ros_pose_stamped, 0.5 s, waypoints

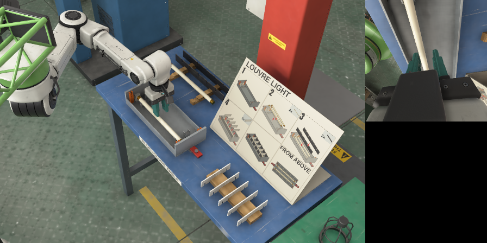R 650 -253 881, 0 -1 -100, 85 -52 1, 30. Base. Camera -341 -747 2061, 61 25 -75, 37 -93 -1
pose: {position: {x: 0.6503, y: -0.2532, z: 0.8813}, orientation: {x: 0.872, y: 0.490, z: 0.000, w: 0.003}}
gripper: {position: 0.0296}
base: {forward: 0.0000, left: 0.0000, turn_left: 0.000}

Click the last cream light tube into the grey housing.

pose: {position: {x: 0.8495, y: -0.2829, z: 0.8894}, orientation: {x: 0.870, y: 0.493, z: -0.004, w: 0.001}}
base: {forward: 0.0002, left: 0.0000, turn_left: 0.000}
